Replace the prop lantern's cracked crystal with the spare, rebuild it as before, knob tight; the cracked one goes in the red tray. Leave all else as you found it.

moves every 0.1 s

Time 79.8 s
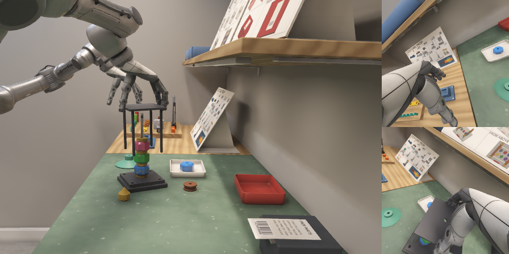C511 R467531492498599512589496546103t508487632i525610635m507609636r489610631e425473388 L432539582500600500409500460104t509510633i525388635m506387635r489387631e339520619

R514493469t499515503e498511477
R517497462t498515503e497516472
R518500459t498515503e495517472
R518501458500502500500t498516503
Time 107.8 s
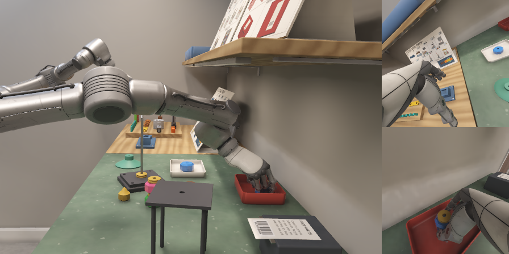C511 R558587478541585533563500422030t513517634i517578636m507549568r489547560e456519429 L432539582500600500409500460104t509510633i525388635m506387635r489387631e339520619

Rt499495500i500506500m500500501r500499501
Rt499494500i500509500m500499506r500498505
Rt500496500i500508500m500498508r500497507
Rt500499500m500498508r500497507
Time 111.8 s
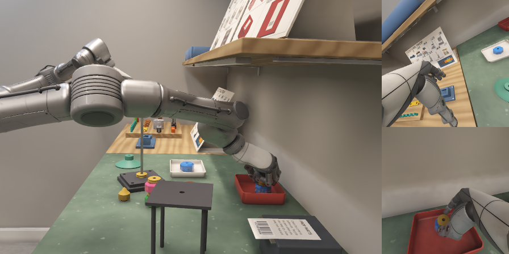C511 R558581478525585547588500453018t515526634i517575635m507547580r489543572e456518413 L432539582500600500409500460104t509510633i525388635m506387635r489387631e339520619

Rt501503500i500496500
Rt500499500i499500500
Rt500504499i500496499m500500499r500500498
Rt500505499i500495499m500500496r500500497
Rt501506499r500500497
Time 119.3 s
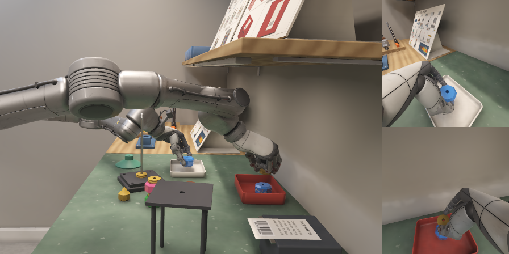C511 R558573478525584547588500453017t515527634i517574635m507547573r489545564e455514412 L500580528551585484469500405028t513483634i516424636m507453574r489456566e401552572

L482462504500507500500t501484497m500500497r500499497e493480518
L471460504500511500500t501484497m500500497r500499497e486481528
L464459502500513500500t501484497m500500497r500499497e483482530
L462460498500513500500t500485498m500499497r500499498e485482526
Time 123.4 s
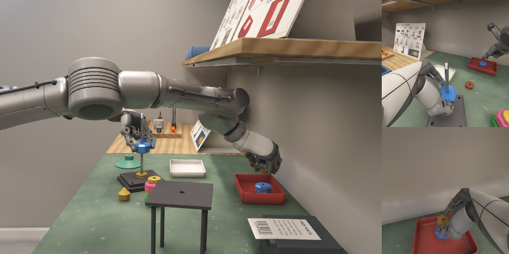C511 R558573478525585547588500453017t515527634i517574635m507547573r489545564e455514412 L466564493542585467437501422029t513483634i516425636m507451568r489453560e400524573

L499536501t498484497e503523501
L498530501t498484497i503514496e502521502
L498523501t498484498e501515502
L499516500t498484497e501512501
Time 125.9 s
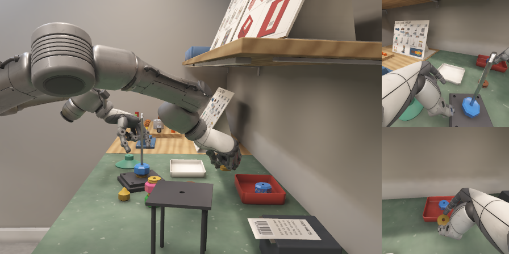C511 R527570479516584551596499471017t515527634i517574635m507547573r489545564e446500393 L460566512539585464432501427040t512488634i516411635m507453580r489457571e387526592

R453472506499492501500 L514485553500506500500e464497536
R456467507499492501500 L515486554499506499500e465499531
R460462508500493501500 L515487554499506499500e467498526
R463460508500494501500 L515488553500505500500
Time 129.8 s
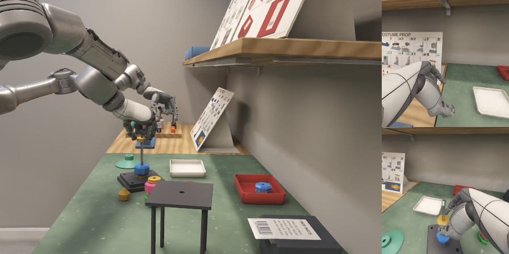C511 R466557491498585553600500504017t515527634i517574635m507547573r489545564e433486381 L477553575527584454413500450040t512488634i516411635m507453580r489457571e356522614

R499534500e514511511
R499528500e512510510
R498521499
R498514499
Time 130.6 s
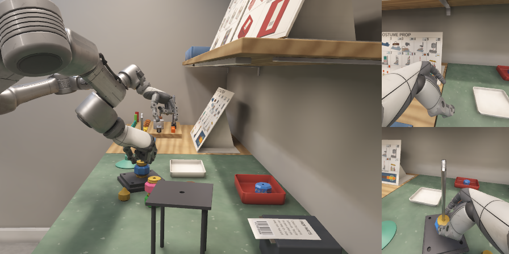C511 R466574491498585553600500504017t515527634i517574635m507547572r489545564e439492386 L477553575527584454414500450040t512488634i516411635m507453580r489457571e356522614

Rm500500501
R499499499t500499500i500501500
Rt500499500i500501500
Rt499497500i500503500
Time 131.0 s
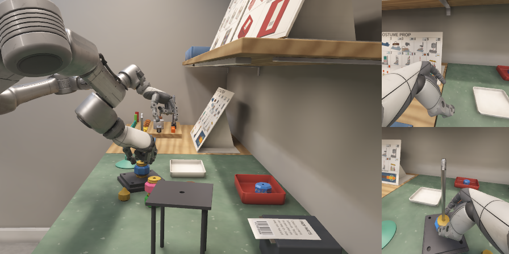C511 R466574491498585553600500504019t514525634i517576635m507547573r489545564e439493386 L477553575527584454413500450040t512488634i516411635m507453580r489457571e356522614

Rt499493500i500507500m500500502r500500502
Ri500507500m500500505r500499504
Rt499495500m500500506r500499505
Rr500499505
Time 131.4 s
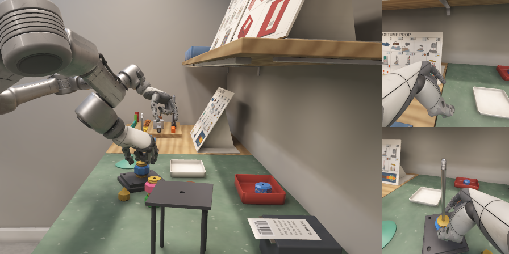C511 R466574491498585553600500504030t513519634i517583635m507547578r489543569e439493386 L477553575527584454413500450040t512488634i516411635m507453580r489457571e356522614

R499498499m500500503
R499493493
R499487485
R501482477
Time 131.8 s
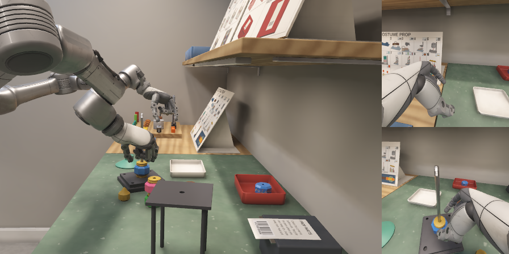C511 R466570487498585553600500503031t513518634i517583635m507547580r489543571e436492382 L477553575527584454413500450040t512488634i516411635m507453580r489457571e356522614

R503482472501501500500t500498500i500502500
R508483466503502500500t499495500i500506500e477505464
R512486460504503500500t499493500i500507500e474510460
R514487455505504500500e471516457
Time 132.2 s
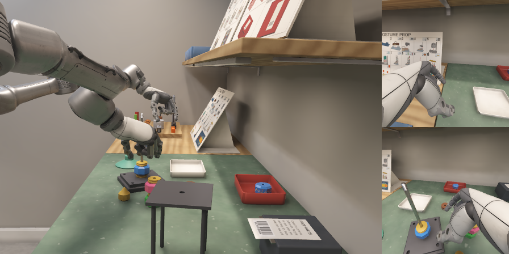C511 R471563472500582557600499500039t512513634i517589635m507547580r489543571e426494365 L477552575527584454413500450040t512488634i516411635m507453580r489457571e356522614

R515490453506504500500e469521458
R515496451506504500500e468523461
R513504450505504500500
R510514452505504500500
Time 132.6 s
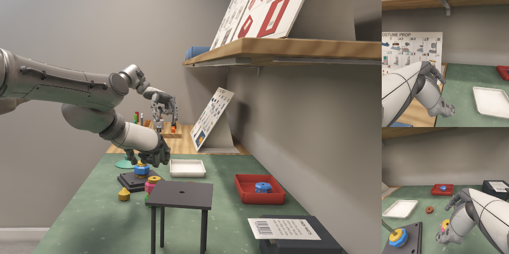C511 R477562454503578563600500495041t512511634i517590635m507547580r489543571e413504347 L477552574527584454413500450040t512488634i516411635m507453580r489457571e356522614

R507523457505503499500
R503530468504503499500
R499535479504503500500
R497534491504503500500
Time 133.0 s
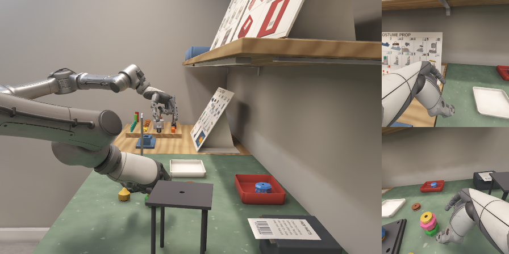C511 R480577439507572569599500490041t512511634i517590635m507547580r489543571e405511340 L477552574527584454414500450040t512488634i516411635m507453580r489457571e356522614

R496528498503503499500
R496519501
R497511501500501500500
R498504501500501500500
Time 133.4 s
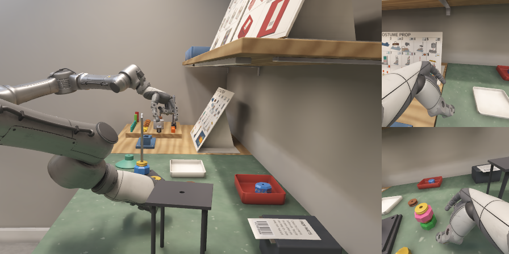C511 R479584439509571570599500487041t512511634i517590635m507547580r489543571e407512341 L477553574527584454413500450040t512488634i516411635m507453580r489457571e356522614

R499501501
hold
hold
hold
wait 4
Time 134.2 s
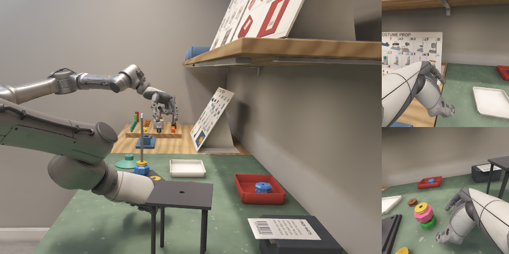C511 R479585439509571570599500487041t512511634i517590635m507547580r489543571e408512341 L477552574527584454413500450040t512488634i516411635m507453580r489457571e356522614

R500500508
R501502516
R502504521e526492519
R503504523500501500500t501503500i500498500
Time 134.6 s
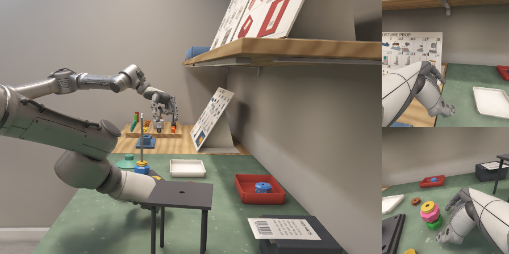C511 R480586446509571570599500487041t512511634i517590635m507547580r489543571e414510346 L477552574527584454414500450040t512488634i516411635m507453580r489457571e356522614

R502503520t501506500i500495500
R501503515i500495500
R500501509t501503500i500495500
R500501506i500495500
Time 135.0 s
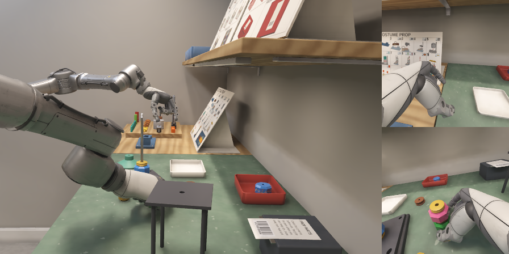C511 R481588452509571570599500486033t513517634i517584635m507547580r489543571e421509351 L477553574527584454413500450040t512488634i516411635m507453580r489457571e356522614

R500500503t500501500i500495500
Rt500501500i499496500
R499499501t501503500i500496500
Rt501503500i500496500
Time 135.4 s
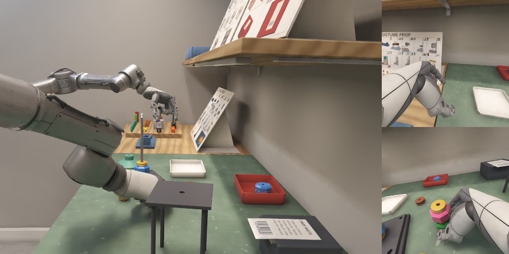C511 R481588452510571570599500486029t513518634i516579635m507547580r489543571e422509352 L477552574527584454413500450040t512488634i516411635m507453580r489457571e356522614

Rt501504500i500495500
Rt500502500i500497500
Rt500508499i501493499m500500498r500500498
Rt501513498i502487497m500500496r500500497
R499497500t501514498i502486497r500500497
R499490500t501515498i501485497m500500497r500500497
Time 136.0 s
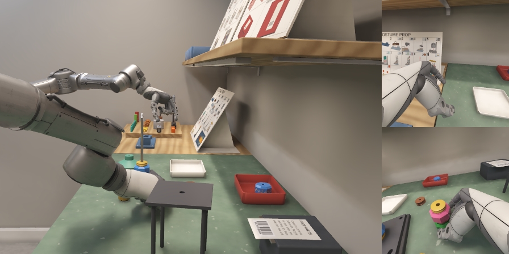C511 R481587452510571570599500486026t514520634i517577635m507547576r489543568e422509352 L477553574527584454413500450040t512488634i516411635m507453580r489457571e356522614

R499480500t501515497m500500497r500500497
R497470503t501515497m500500497r500500497
R495462505500499500500t501515497m500500497r500501497
R494461507500498500500t501515498m500500497r500501497
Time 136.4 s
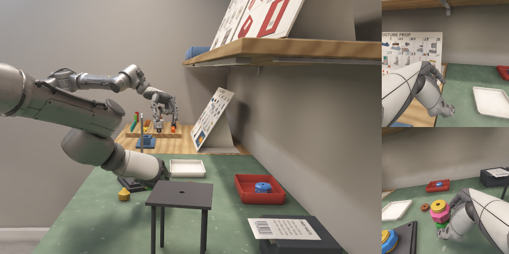C511 R480574454509571570599500487026t514520634i516577635m507547573r489544564e417506350 L477552574527584454413500450040t512488634i516411635m507453580r489457571e356522614

R494464508500498500500t501515498m500500497r500501497
R494465510500497500500t501515498m500500497e495491501
R494464512500497500500t500515497m500501497r500501498e497490503
R493458517501496500500t500515497e500490506
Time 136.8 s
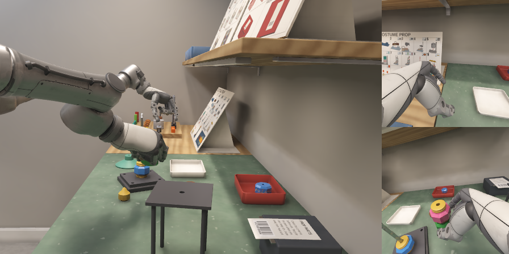C511 R478561457507571570599500490026t514520634i516577635m507547569r489545561e414503349 L477553574527584454413500450040t512488634i516411635m507453580r489457571e356522614

R491454523501495500500t500515497r500502499e503487509
R491452528500494500500t500515498m500501499
R491454531500493500500t500515498
R491456533501493500500t500515498
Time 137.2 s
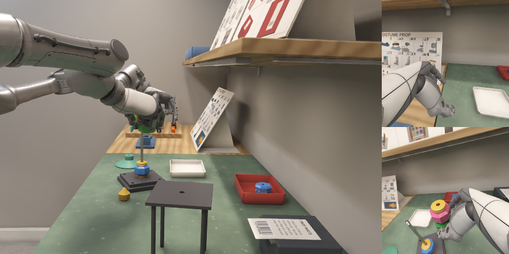C511 R473539470500571570600501499027t514520634i516577635m507549568r489547560e416496353 L477553574527584454414500450040t512488634i516411635m507453580r489457571e356522614

R491459534501493499500t500515497
R490467533501493499500t500515497e511480523
R490476532501494500500t500515497
R491489529501496500500t500515497
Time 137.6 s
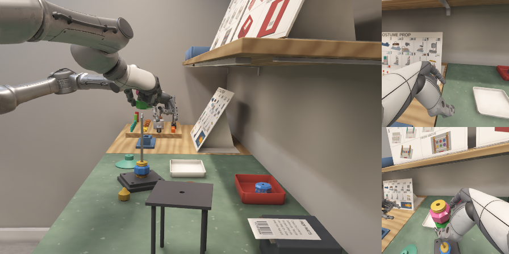C511 R469528483494571570600500508027t514520634i516577635m507549568r489547560e420488363 L477552574527584454413500450040t512488634i516411635m507453580r489457571e356522614

R492501525500497500500t500515497
R494505518t500515497
R495503510t500515497
R496501504t500515497
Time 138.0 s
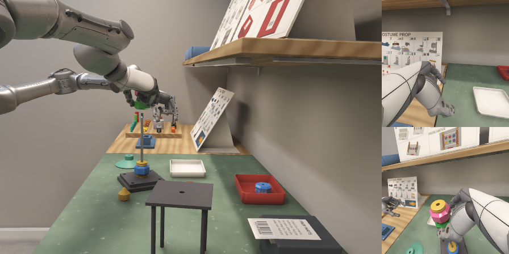C511 R467529491492571570599500510027t514520634i516577635m507549568r489547560e423485369 L477553575527584454413500450040t512488634i516411635m507453580r489457571e356522614

Rt500515498
R499499500t500515498
Rt500515498
Rt500515497
Rt500515497
Rt499515497
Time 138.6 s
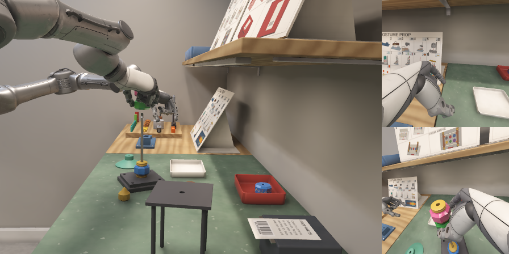C511 R467529492493571570599500510027t514520634i516577635m507549568r489547560e423485370 L477553575527584454413500450040t512488634i516411635m507453580r489457571e356522614

R498503499501500500500t499515497
R498508498t499515497
R499510498t499515497
R499510499t499515497
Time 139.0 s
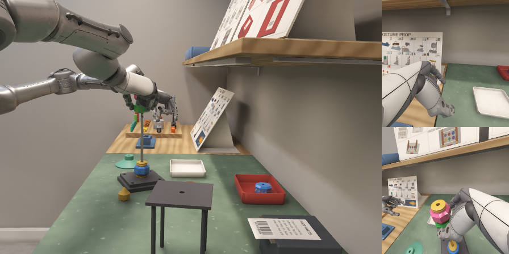C511 R466532491492570571599500510027t514520634i516577635m507549568r489547560e424486369 L477553575527584454413500450040t512488634i516411635m507453580r489457571e356522614

R499511500t499515497
R499512500t499515497i503485497
R499513500t499515497e503499504
R498513499t499515497i502485497
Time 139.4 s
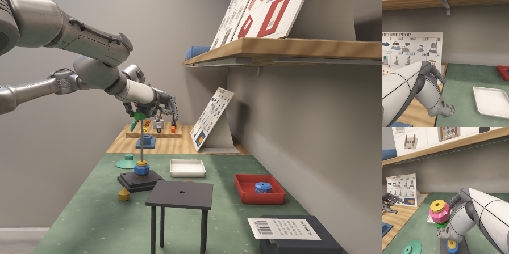C511 R467537491492570571599500510027t514520634i517577635m507549568r489547560e425486370 L477553575527584454413500450040t512488634i516411635m507453580r489457571e356522614

R498513500500500499500t499515497
R499513500t499515498
R499512500t499515498
R499513500t499515497
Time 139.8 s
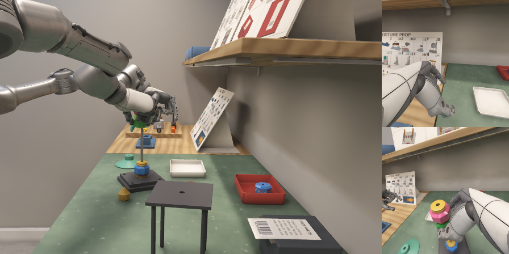C511 R466543491493570571599500510027t513520634i516577635m507549568r489547560e426487371 L477553575527584454413500450040t512488634i516411635m507453580r489457571e356522614

R499513500t499515497i502486497
R499512500t499515497
R499513500t499515497
R499515500t499515497
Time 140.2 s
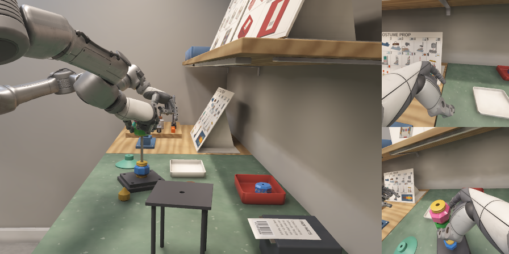C511 R467550491493570571599500510027t514520634i517577635m507549568r489547560e428489372 L477552574527584454413500450040t512488634i516411635m507453580r489457571e356522614

R499522500t499515497e509505507
R499529500t499515497e512508509
R499531500t499515498e514512508
R499527500t499515498e514513506
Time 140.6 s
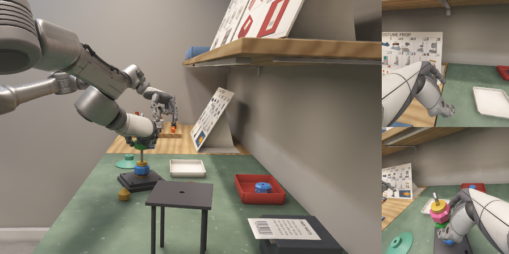C511 R467561491493570571599500511027t514520634i517577635m507549568r489547560e432492374 L477553575527584454414500450040t512488634i516411635m507453580r489457571e356522614

R498521499t499515498e511511505
R498515500t499516497
R499510500t499516497
R499506500500500500500t499512498i501490498
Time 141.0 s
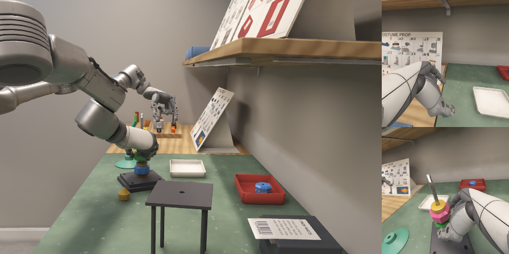C511 R467569491493570571599500510027t513520634i517577635m507549568r489547560e436496376 L477553575527584454413500450040t512488634i516411635m507453580r489457571e356522614

R499504500t500504500i500496500
R499502500t500499500i500501500
hold
Rt500499500i500501500
Rt500499500
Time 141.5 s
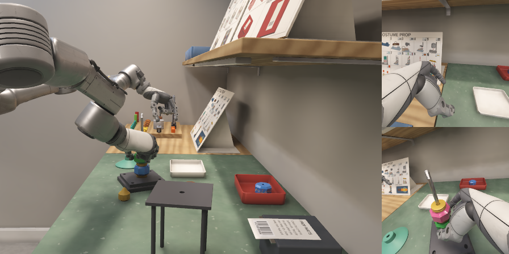C511 R466570491493570571599500511030t513518634i517579636m507549568r489547560e436497376 L477553575527584454413500450040t512488634i516411635m507453580r489457571e356522614

Rt499497500i500503500
Rt499494500i500507500m500499504r500499503
Rt499492500i500510500m500498507r500499506
Rt499495500i500509500m500498508r500499506
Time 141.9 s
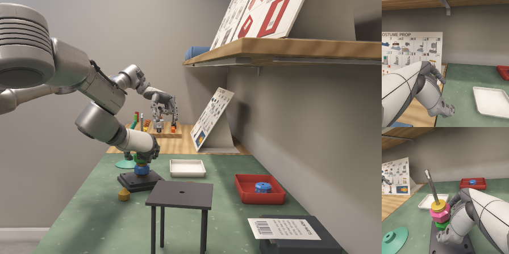C511 R466570491493570571599500510040t512511634i516587636m507547573r489545565e436497376 L477553575527584454413500450040t512488634i516411635m507453580r489457571e356522614

Rt500498500m500499507r500499506
R499499498m500500505r500498505
R500496489m500501504
R501493478r500499502
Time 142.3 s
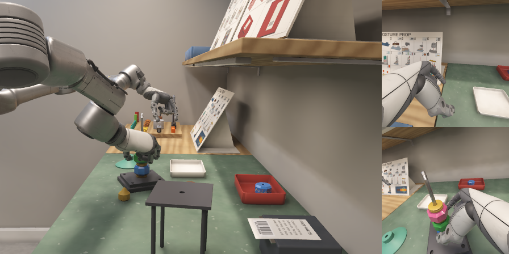C511 R467569488493570571599500510042t512510634i517591636m507547579r489544570e435497374 L477553575527584454413500450040t512488634i516411635m507453580r489457571e356522614

R503491471
R507491467e477497475
R511490466
R514490467499500500500
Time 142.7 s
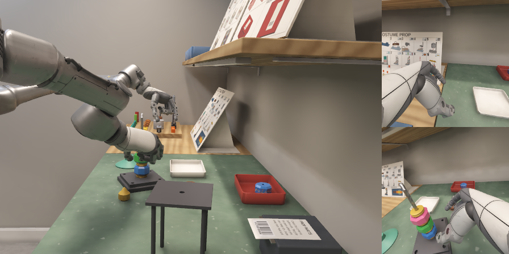C511 R471566474493570571599500510042t512510634i517591636m507547580r489543571e425497362 L477552574527584454413500450040t512488634i516411635m507453580r489457571e356522614

R514491469e483511477
R514491471499500500500e485518476
R516488463497501500500e481518476
R518484456495501499500
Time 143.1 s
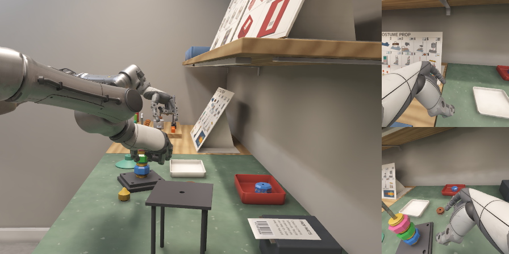C511 R479561459494573568600500509042t512510634i517591636m507547580r489543571e417503351 L477553574527584454413500450040t512488634i516411635m507453580r489457571e356522614

R518481452493502499500
R517481452491502499500
R516480452490502499500
R516479452489503499500
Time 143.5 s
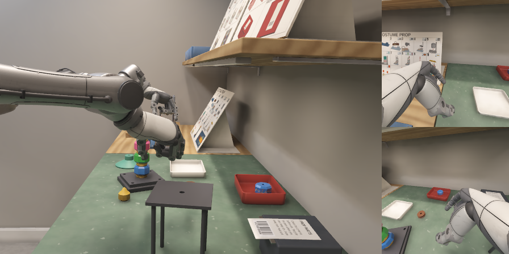C511 R488553438497581558600499506042t512510634i517591636m507547580r489543571e407508342 L477552574527584454413500450040t512488634i516411635m507453580r489457571e356522614

R515479452488503499500
R514480452487503499500
R514480452485504499500
R514479452484505499500
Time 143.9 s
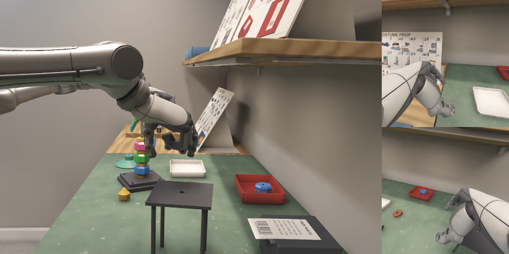C511 R495546416501591542600498500042t512510634i517591636m507547580r489543571e402510339 L477552574527584454413500450040t512488634i516411635m507453580r489457571e356522614

R513479453483505500500
R511481456483505500500
R509484462484504500500
R507487469486504500500
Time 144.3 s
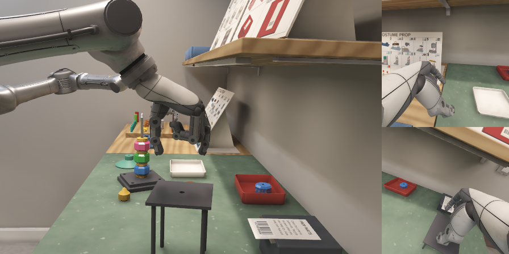C511 R500539397503598521600498495042t512510634i517591636m507547580r489543571e403509339 L477552574527584454413500450040t512488634i516411635m507453580r489457571e356522614

R505491479489503500500
R503494488493502499500
R501496495496501499500
hold
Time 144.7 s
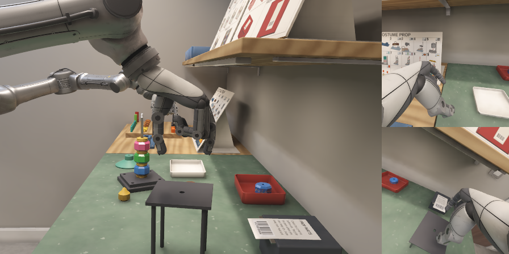C511 R502537392504599513600497493042t512510634i517591636m507547580r489543571e403508340 L477553574527584454413500450040t512488634i516411635m507453580r489457571e356522614

hold
hold
Rt500499500i500503499m500500501
Rt498487500i501517496m499505513r499500507
Rt496470495i504531490m498530536r498509528
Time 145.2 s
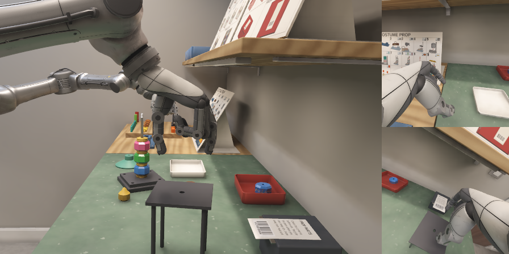C511 R502537392504599513600497492048t512508635i517596635m507548583r489543572e403508340 L477552574527584454413500450040t512488634i516411635m507453580r489457571e356522614

Rt495460487i507543480m498565537r497548549
Rt496464482i507532483m500582518r498586535
Ri505521486m502561500r500582511
Rr503550492
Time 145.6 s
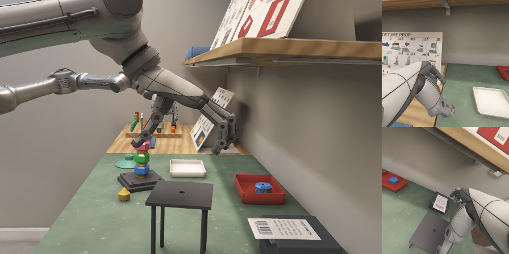C511 R502537392504599513600496493103t506464618i524639615m506628618r487620620e404508340 L477552574527584454413500450040t512488634i516411635m507453580r489457571e356522614

Rt500497496m501514494r502518492
Rr501511493
Ri500499501m500504500r500505497
R498506501t500502502i500495505m500496505r500498504
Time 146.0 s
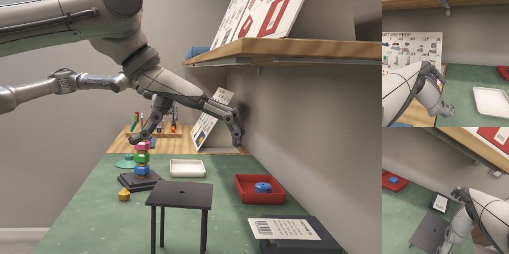C511 R502537392504599513600496492103t506461615i525642612m507642613r488641610e404508340 L477552574527584454413500450040t512488634i516411635m507453580r489457571e356522614

R498517501499500500500t501506504i500492507m500492508r500491509
R498528501t501508508i500490509m500489509r500489510
R498536501t501512509i500489509m500489509r500488509
R498535500t501510507i500489509m500490508r500495504
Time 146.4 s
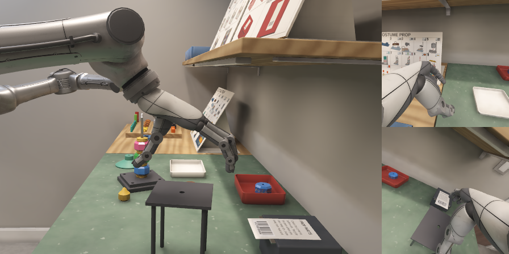C511 R502549392504599512600497493103t506470623i525631622m507631624r489630621e402510339 L477553574527584454413500450040t512488634i516411635m507453580r489457571e356522614

R498528500t500504503i500495504m500495504r500495504
R498519501i500495504m500495504r500496503
R499511501t500499500i500494504m500495504r500495504
R499506500t500501500m500495504r500495503
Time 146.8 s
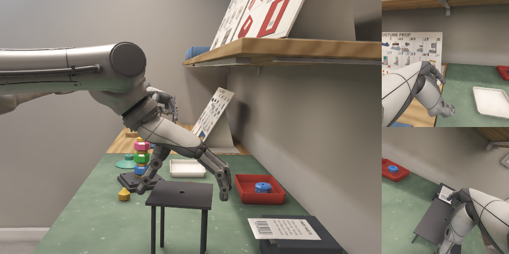C511 R502558392504599512600496493103t507475626i525623629m506623630r489624625e402511338 L477552574527584454413500450040t512488634i516411635m507453580r489457571e356522614

Rt500502500i500493504m500494503r500495503
Rt501504500i500494503m500493503r500494503
Rt501504501i500494503m500494503r500495503
Rt501505502i500495503m500495503r500495503
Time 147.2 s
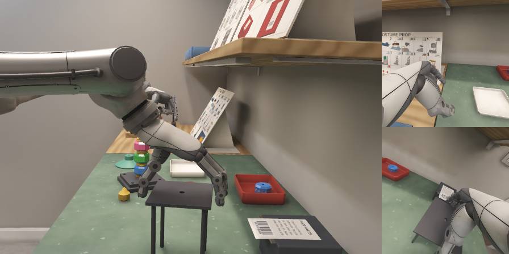C511 R502559392504599512600497493103t508479627i525615633m506615634r489617629e402511338 L477552574527584454413500450040t512488634i516411635m507453580r489457571e356522614

R499499501t501505503i500496502m500495501r500496502
Rt501505503i500496502m500495501r500495501
Rt501505503i500496501m500495500r500495500
Rt501505503i500496500m500495500r500495500
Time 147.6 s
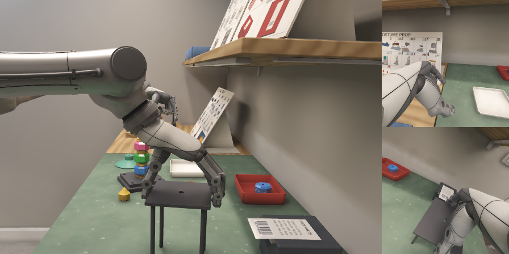C511 R502559392504599512600496493103t508484630i525611635m506609636r489611631e402511338 L477552574527584454413500450040t512488634i516411635m507453580r489457571e356522614

Rt500501500i500501500m500496500r500494500
Rm500495500r500494500
Rt501509503i500501500m500499500r500497500
Rt500515504i500496501m500499500
